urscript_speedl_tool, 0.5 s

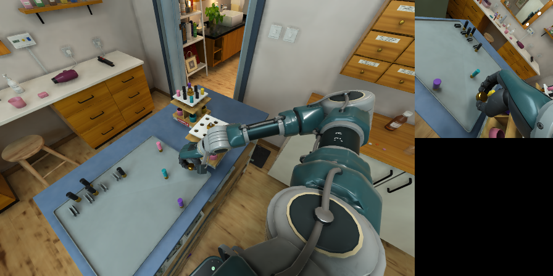R -60 563 330, 0 100 0, -94 1 34, 21, tips 15 28 124, 24 62 125, 6 65 126, -10 43 56, -22 42 51. Base. Head -39 48. Camera 716, 1 76 65, 100 -2 0

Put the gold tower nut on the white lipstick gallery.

speedl(in_tool([-0.213, -0.013, -0.110, -0.01, 0.00, 0.23]), a=5)
rq_move(239)
set_thumb([-0.002, -0.013, 0.004])
set_index([0.000, 0.005, 0.002])
set_middle([0.000, 0.003, 0.003])
set_ring([0.000, 0.000, 0.000])
set_little([0.000, 0.000, 0.000])
set_base([0.000, 0.000, 0.000])
set_head([0.00, 0.00])
